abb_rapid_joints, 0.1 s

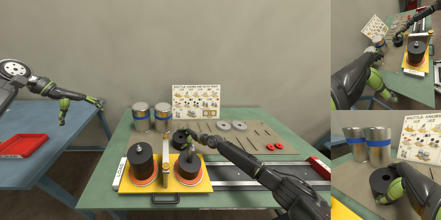R joints 45 37 -59 79 77 -24 23, 596 -97 53, 6 66 -75, 97 12 19, 96, tips 15 -7 124, 22 115 120, 3 110 123, -16 104 120, -38 85 110. L joints 77 61 -43 79 107 -98 -22, 475 342 336, -19 -15 -97, -64 77 1, 96, tips 15 24 117, 22 -116 117, 4 -117 119, -12 -118 115, -28 -113 96. Torso joints 400. Base. Head 0 34. Camera 112 1 621, 82 0 -57, 0 -100 0
T_ROB_R: MoveAbsJ [44.9,37.2,-58.8,78.9,77.4,-24.4,22.6], vmax, fine, tool0;
T_ROB_R: g_MoveTo 96.0;
T_ROB_R: Set_thumb [15.4,-6.6,123.9];
T_ROB_R: Set_index [22.1,115.2,119.8];
T_ROB_R: Set_middle [3.2,110.4,122.6];
T_ROB_R: Set_ring [-15.9,104.3,119.9];
T_ROB_R: Set_little [-38.4,84.9,110.1];
T_ROB_L: MoveAbsJ [76.6,60.8,-42.6,79.4,106.7,-97.8,-22.2], vmax, fine, tool0;
T_ROB_L: g_MoveTo 96.0;
T_ROB_L: Set_thumb [14.8,23.8,117.0];
T_ROB_L: Set_index [21.6,-116.5,117.2];
T_ROB_L: Set_middle [3.9,-117.4,118.5];
T_ROB_L: Set_ring [-12.4,-118.0,114.9];
T_ROB_L: Set_little [-28.0,-113.4,95.6];
Set_torso [400.1];
Set_base [0.0,0.0,0.0];
Set_head [0.1,34.4];

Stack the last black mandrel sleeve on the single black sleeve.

T_ROB_R: MoveAbsJ [46.2,38.4,-58.4,81.4,75.3,-26.7,26.7], vmax, fine, tool0;
T_ROB_R: g_MoveTo 89.5;
T_ROB_R: Set_thumb [17.1,19.5,125.9];
T_ROB_R: Set_index [21.5,105.4,123.7];
T_ROB_R: Set_middle [3.5,100.4,123.9];
T_ROB_R: Set_ring [-15.6,95.8,121.2];
T_ROB_R: Set_little [-35.2,77.7,111.1];
T_ROB_L: MoveAbsJ [76.5,60.9,-42.6,79.6,106.8,-97.8,-22.2], vmax, fine, tool0;
T_ROB_L: Set_thumb [15.3,24.4,116.4];
T_ROB_L: Set_index [21.6,-116.8,117.4];
T_ROB_L: Set_middle [3.8,-117.5,118.5];
T_ROB_L: Set_ring [-12.3,-117.9,114.9];
T_ROB_L: Set_little [-28.3,-114.7,94.5];
Set_base [0.2,0.2,0.0];
Set_head [0.2,34.4];
